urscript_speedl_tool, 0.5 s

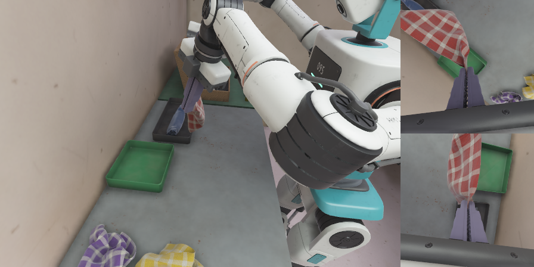R 0 302 752, -23 96 -18, -97 -20 13, 3. L -22 299 538, -26 93 27, 58 37 -72, 3. Base. Camera 624, 2 58 81, 100 -4 0

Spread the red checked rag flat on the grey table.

speedl(in_tool([0.000, 0.000, 0.000, 0.00, 0.00, 0.00]), a=5) # right
rq_move(255) # right
speedl(in_tool([0.001, -0.002, 0.002, -0.09, -0.04, -0.61]), a=5) # left
rq_move(255) # left
set_base([0.000, 0.000, 0.000])
